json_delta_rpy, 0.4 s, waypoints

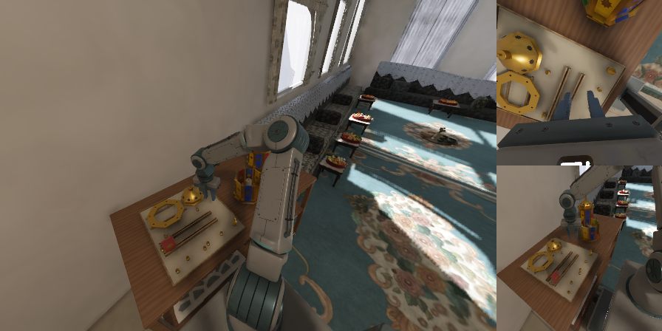R 495 -107 193, 0 0 -100, -87 -49 0, 30. Base. Camera -13 121 796, 58 -54 -61, -68 -74 1

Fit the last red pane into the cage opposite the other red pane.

{"arm": {"position": {"x": -8.2, "y": 155.4, "z": -26.3}, "rotation": {"roll": 0.1, "pitch": -0.2, "yaw": -25.1}}}
